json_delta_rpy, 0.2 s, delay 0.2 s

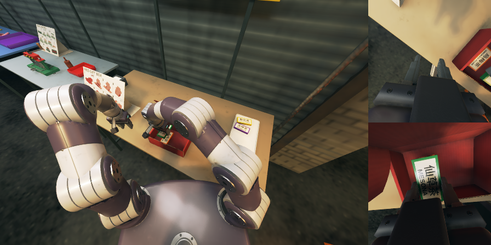R 431 120 111, 22 -10 -97, -43 -90 0, 50. L 444 331 145, 20 0 -98, 0 -100 0, 38. Base. Head 0 51. Camera 17 1 715, 62 0 -78, 0 -100 0

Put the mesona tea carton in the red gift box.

{"right": {"position": {"x": 2.4, "y": -0.9, "z": -26.5}, "rotation": {"roll": 0.1, "pitch": -0.1, "yaw": 0.2}, "grip": 0.47}}
